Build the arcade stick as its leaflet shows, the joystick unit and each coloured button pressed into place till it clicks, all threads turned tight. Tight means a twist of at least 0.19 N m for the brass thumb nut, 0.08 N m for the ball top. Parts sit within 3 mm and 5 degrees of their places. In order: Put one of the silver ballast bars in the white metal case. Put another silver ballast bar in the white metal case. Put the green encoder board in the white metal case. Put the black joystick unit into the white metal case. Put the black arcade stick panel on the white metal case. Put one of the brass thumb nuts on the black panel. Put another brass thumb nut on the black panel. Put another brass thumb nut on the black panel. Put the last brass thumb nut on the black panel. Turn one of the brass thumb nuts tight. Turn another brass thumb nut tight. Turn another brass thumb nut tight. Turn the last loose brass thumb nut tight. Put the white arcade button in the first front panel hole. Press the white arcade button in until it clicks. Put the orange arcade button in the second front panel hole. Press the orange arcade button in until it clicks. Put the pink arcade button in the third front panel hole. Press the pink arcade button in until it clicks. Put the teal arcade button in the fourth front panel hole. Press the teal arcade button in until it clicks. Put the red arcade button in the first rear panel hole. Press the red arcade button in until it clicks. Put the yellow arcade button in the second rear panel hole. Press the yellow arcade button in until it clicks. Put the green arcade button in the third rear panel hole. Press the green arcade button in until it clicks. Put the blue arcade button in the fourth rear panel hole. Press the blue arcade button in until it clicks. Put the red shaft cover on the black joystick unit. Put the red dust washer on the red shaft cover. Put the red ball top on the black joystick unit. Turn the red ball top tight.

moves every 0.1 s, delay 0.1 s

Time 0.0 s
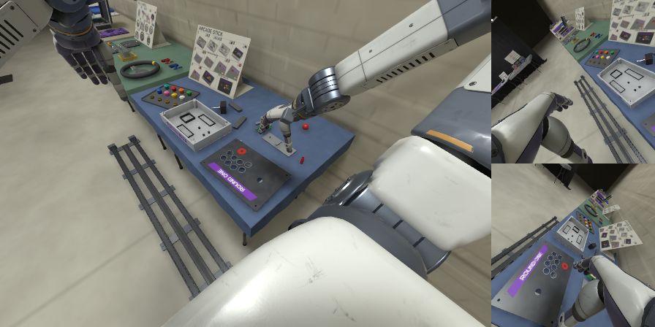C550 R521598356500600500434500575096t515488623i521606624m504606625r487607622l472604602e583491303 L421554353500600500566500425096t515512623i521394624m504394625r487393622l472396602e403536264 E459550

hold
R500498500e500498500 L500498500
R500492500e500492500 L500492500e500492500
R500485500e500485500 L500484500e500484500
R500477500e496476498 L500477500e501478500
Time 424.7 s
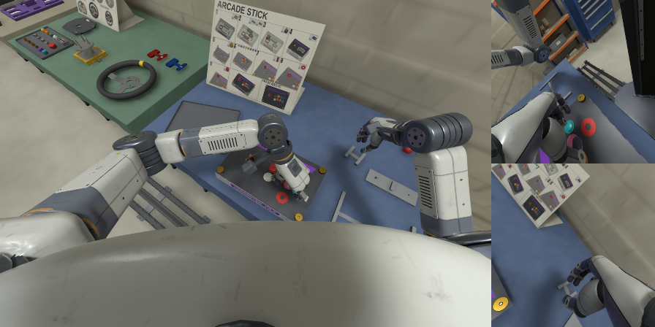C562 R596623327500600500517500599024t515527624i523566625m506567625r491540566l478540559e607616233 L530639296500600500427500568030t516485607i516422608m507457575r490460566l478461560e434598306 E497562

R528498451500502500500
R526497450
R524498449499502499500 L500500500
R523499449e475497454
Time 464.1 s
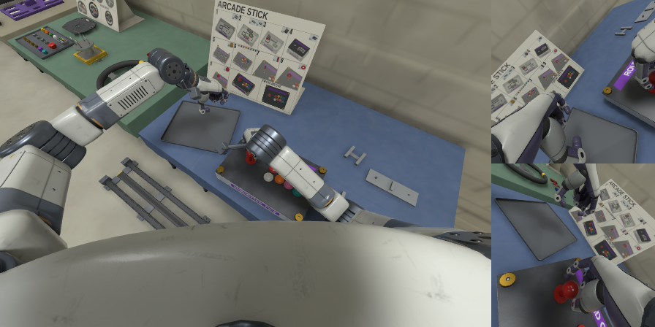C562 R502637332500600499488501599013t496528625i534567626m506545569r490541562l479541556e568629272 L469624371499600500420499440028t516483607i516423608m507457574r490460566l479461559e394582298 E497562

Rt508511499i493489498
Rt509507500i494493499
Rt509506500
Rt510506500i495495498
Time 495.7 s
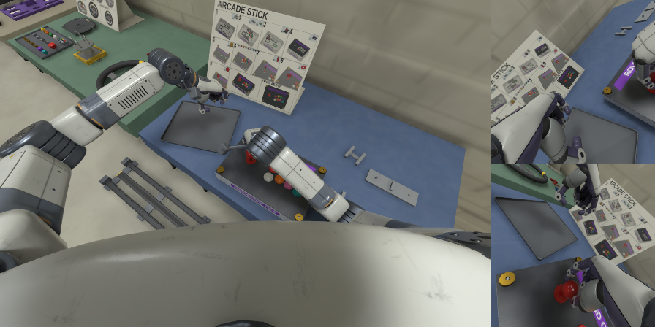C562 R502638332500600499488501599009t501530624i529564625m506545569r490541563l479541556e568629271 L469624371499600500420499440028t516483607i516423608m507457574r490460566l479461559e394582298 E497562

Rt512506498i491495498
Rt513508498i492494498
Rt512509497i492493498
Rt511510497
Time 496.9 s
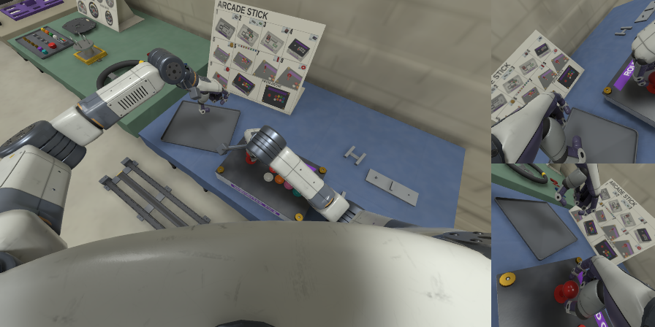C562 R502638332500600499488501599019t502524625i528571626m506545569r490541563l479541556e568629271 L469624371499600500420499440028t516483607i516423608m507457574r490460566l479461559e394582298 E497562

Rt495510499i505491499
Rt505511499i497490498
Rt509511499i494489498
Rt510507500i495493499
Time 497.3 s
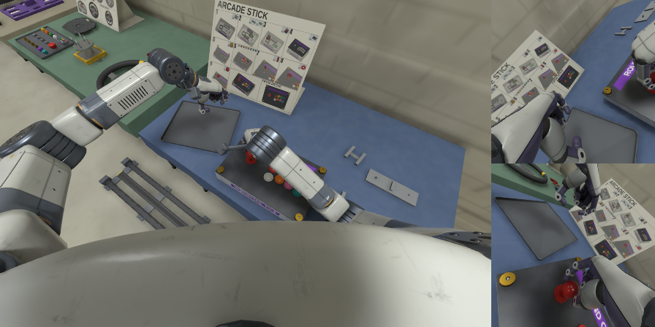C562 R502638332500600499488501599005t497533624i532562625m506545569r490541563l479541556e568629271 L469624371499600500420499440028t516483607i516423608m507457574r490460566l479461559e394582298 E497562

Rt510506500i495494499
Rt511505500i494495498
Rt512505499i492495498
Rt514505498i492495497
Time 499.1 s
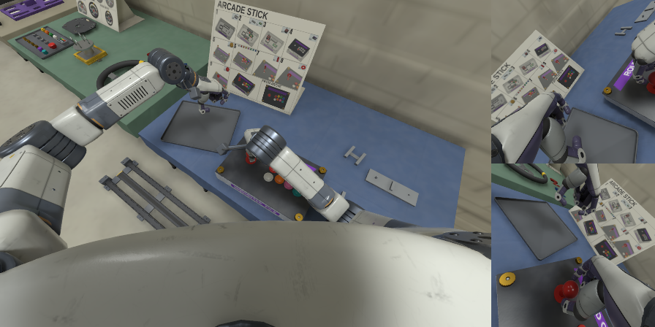C562 R502638332500600499488501599024t516521624i515575626m506545570r490541563l479541556e568629271 L469624371499600500420499440028t516483607i516423608m507457574r490460566l479461559e394582298 E497562

Rm500500502l500498503
Rt499504500i500494500m500499504r500500503
Ri500493500
Ri501496500
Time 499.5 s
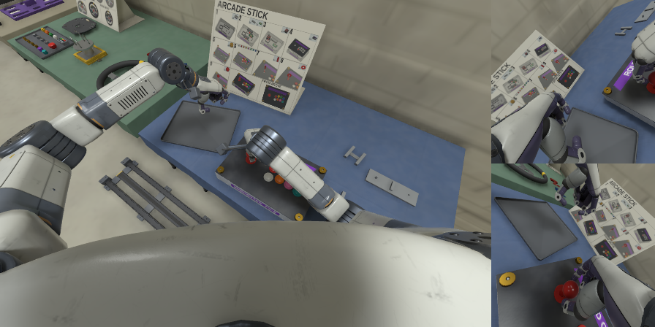C562 R502638332500600499488501599020t515522624i515572625m506544573r490540565l478539559e568629271 L469624371499600500420499440028t516483607i516423608m507457574r490460566l479461559e394582298 E497562

Rt500504500i501500500
Rt500502499i501496499
Rt501508499i501489498m500500498r500500498l501501499
Rt501514497i502482496m500500497r500500497l501500497
Rt501516496i502481495m500500497
R500500499500501500500t501516496i502481495m500500497r500500497l501500497
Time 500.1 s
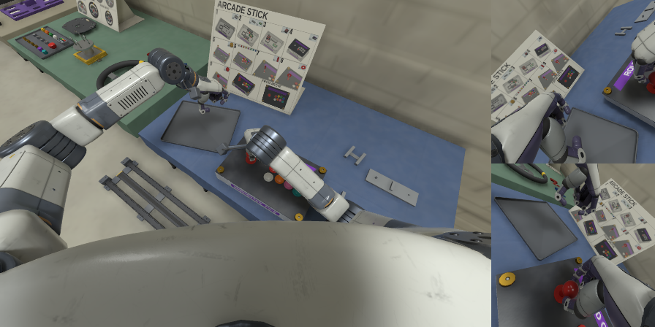C562 R502638332500600499488501599016t515525624i515569625m507543572r490540564l479539557e568629271 L469624371499600500420499440028t516483607i516423608m507457574r490460566l479461559e394582298 E497562

R500500499500505500500m500500497r500500497
R500500499500508500500m500500497l501501498
R500500500500507500500t502516496m500500497r500500497l500500498
hold
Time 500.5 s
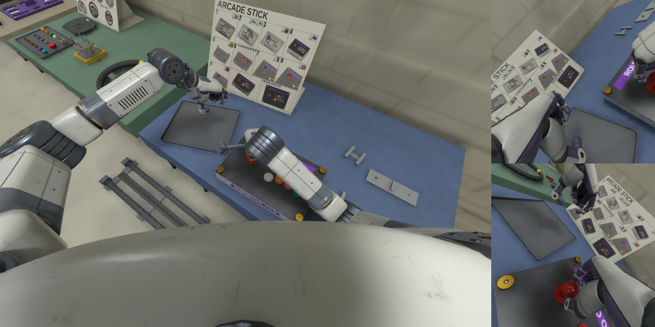C562 R502638332499600499495501600015t514526624i515569625m507543569r490540561l479540555e566630271 L469624371499600500420499440028t516483607i516423608m507457574r490460566l479461559e394582298 E497562

Rt504516496m500500497r500501497l500500498
hold
Rm500500497r500501498l500501498
R501500500500502500500
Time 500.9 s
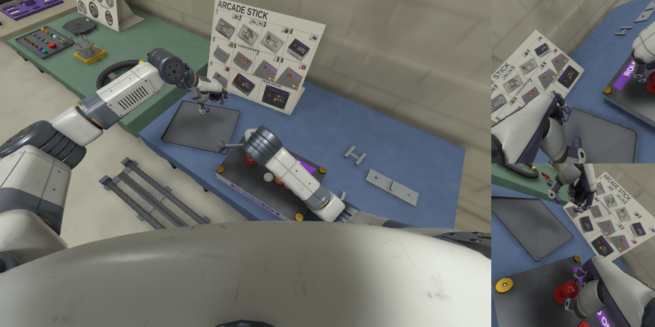C562 R502638332499600499496501600015t513525624i515569625m507543565r490541558l479540552e566630271 L469624371499600500420499440028t516483607i516423608m507457574r490460566l479461559e394582298 E497562

R500500500500506500500
R500500500500507500500t505516496m500501499r500501499l500501499
hold
hold
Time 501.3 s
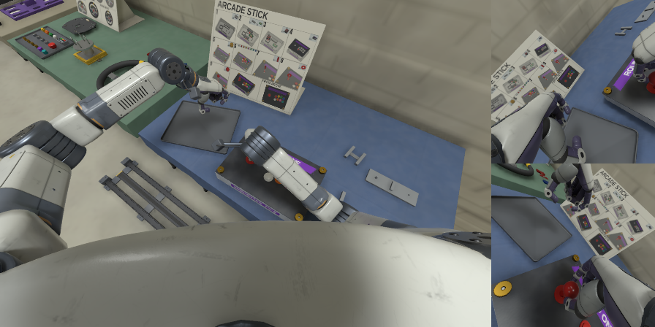C562 R502638332499600499502501600016t512525624i515568625m507544563r490542556l478541551e564630271 L469624371499600500420499440028t516483607i516423608m507457574r490460566l479461559e394582298 E497562

Rt505513497i502487497
Rt502504499i501495499
Rt500499500i500501500
Rt500497500i499503500
Rt500495500i499505500
Rt502494500i500505500m500499505r500500503l501498502
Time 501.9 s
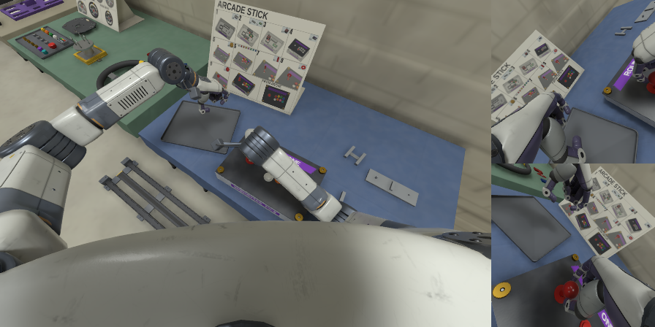C562 R502638332499600499503501600021t512522624i515572626m507544563r490542556l478541551e564630271 L469624371499600500420499440028t516483607i516423608m507457574r490460566l479461559e394582298 E497562

Rt502496500m500500506r500499504l500498505
Ri500501500m500501507r500498507l500499504
Rm500500506l500499503
Rm499499505r500499504l500501503
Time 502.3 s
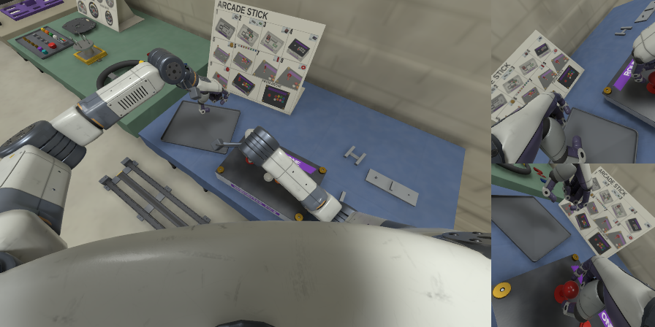C562 R502638332499600499503501600026t514518624i515575626m507544571r490540563l478539555e564630271 L469624371499600500420499440028t516483607i516423608m507457574r490460566l479461559e394582298 E497562

hold
Rr500500502l500501503
hold
Rl501499502
R500494500t501497501i500503500
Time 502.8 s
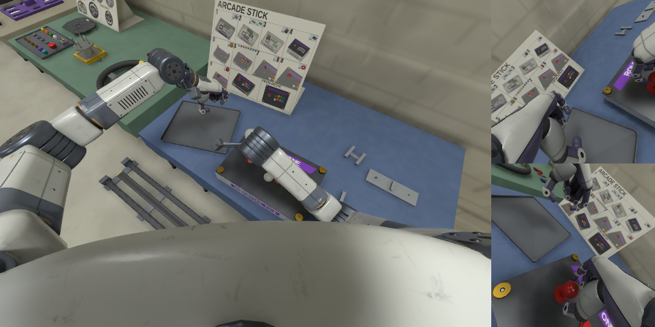C562 R502638332499600499503501600026t514518624i515575626m506543574r490540565l478540559e564630271 L469624371499600500420499440028t516483607i516423608m507457574r490460566l479461559e394582298 E497562

R500484500r500500501
R500482500t501498500e501492518
R500489500e516485528
Ri500501500e526479533
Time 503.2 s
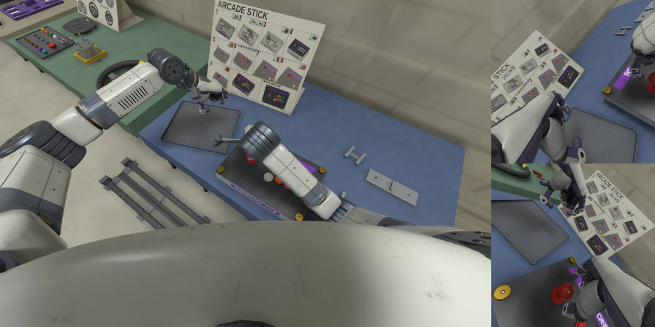C562 R502632332499600499503501600030t515516625i515578626m506543574r491540566l479539560e563629274 L469624371499600500420500440028t516483607i516423608m507457574r490460566l479461559e394582299 E497562

Re527476533
R500500500e525473533
Re523470533
Re521468531
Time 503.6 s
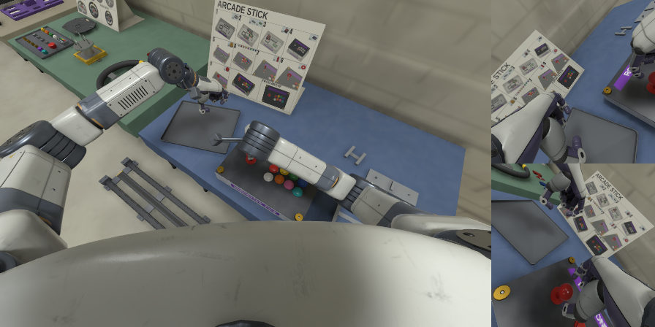C562 R501632332500600500503500600030t515516624i515578626m506543574r491540566l479539560e576617290 L469624371499600500420499440028t516483607i516423608m507457574r490460566l479461559e394582298 E497562

Re518467529
Re515465528
Re513464528
Re510462527
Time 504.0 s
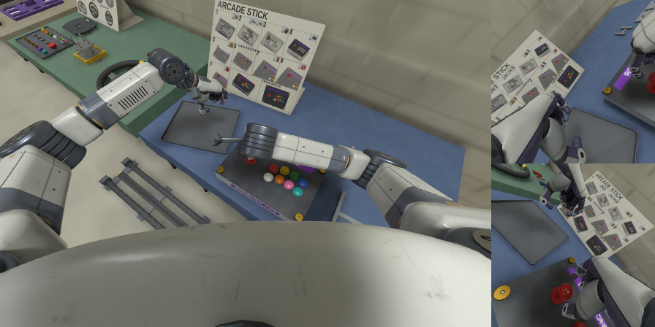C562 R502632332500600500503500600030t515516624i515578626m506543574r491540566l479539560e582603302 L469624371499600500420499440028t516483607i516423608m507457574r490460566l479461559e394582298 E497562

Re507461525
Re505459523
Re502458522
Re499459520
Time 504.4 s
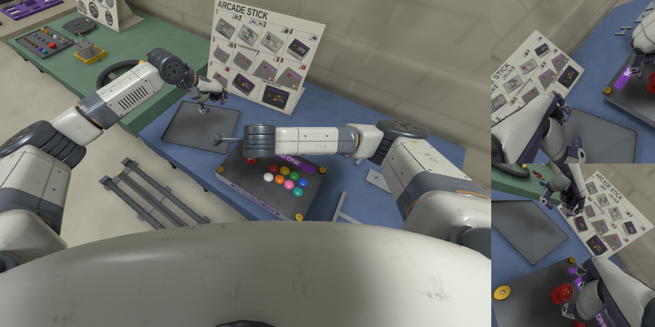C562 R502632332499600500503500600030t515516624i515578626m506543574r491540566l479539560e584587312 L469624371499600500420499440028t516483607i516423608m507457574r490460566l479461559e394582298 E497562

R500500500e497457519
Re494454518
Re491452517
Re488455514
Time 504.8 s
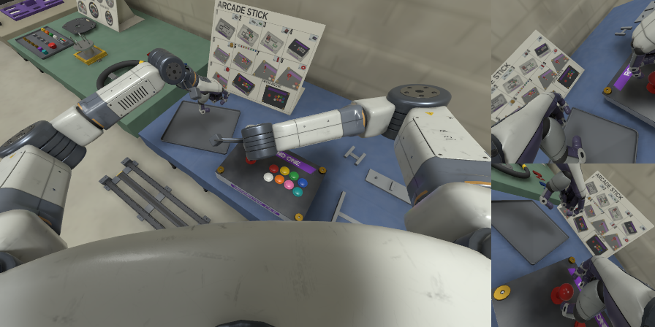C562 R502632332499600500503500600030t515516624i515578626m506543574r491540566l479539560e582569319 L469624371499600500420499440028t516483607i516423608m507457574r490460566l479461559e394582298 E497562

R500499500t500497500i500502500e484453512
R504486495t500492500i500508500e491459506
R509469487t500492500e504466501
R517463475e515475495 Le500501500
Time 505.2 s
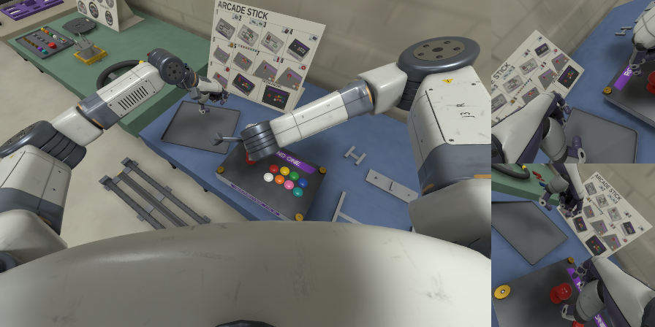C562 R503629330499600499503501600037t515511624i515583626m506543574r491540566l479539560e579556322 L469625371499600500420499440028t516483607i516423608m507457574r490460566l479461559e394582298 E497562

R523468466
R522477467
R516484475
R509491486
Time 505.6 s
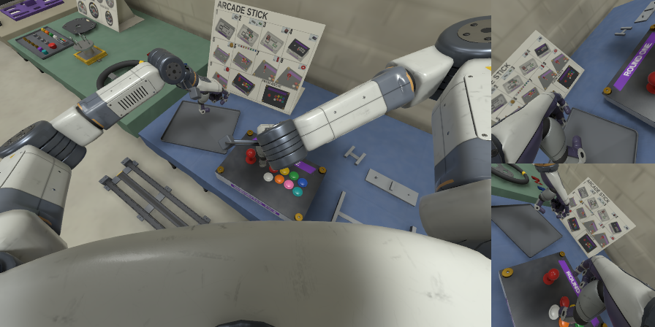C562 R511616317499600500503500600042t515508624i515586626m506543574r491540566l479539560e587547319 L469624371499600500420500440028t516483607i516423608m507457574r490460566l479461559e393582299 E497562

R504497495
hold
R500500500
hold
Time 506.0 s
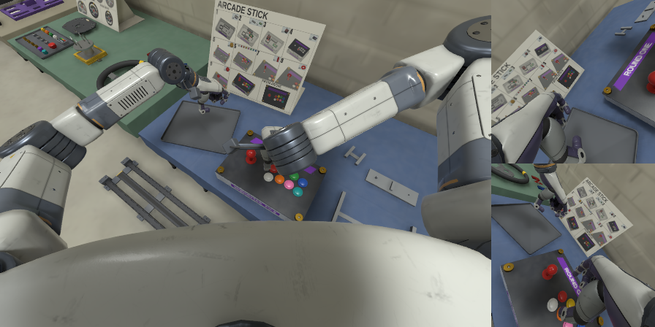C562 R512615316499600499503501600042t515508624i515586626m506543574r491540566l479539560e588547319 L469624371499600500420499440028t516483607i516423608m507457574r490460566l479461559e394582298 E497562

hold
hold
hold
hold
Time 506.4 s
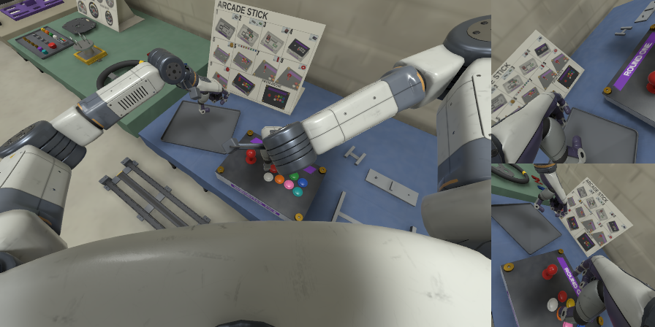C562 R512615316499600499503501600042t515508624i515586626m506543574r491540566l479539560e588547319 L469624371499600500420499440028t516483607i516423608m507457574r490460566l479461559e394582298 E497562

hold
